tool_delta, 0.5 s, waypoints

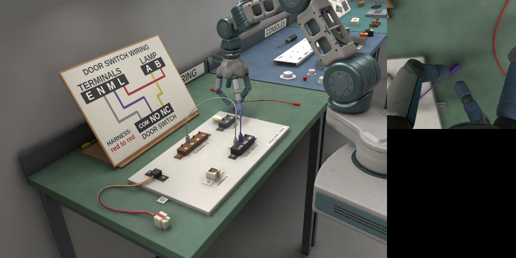R 102 557 1246, 1 100 -4, 100 -1 7, 21, tips 0 -19 157, 124 0 138, 0 20 157, -124 0 138. Base. Camera 601, -4 47 88, 100 8 0

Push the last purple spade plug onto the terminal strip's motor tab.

R501500527501500500499i500500500m500500500r500500500 B500500500
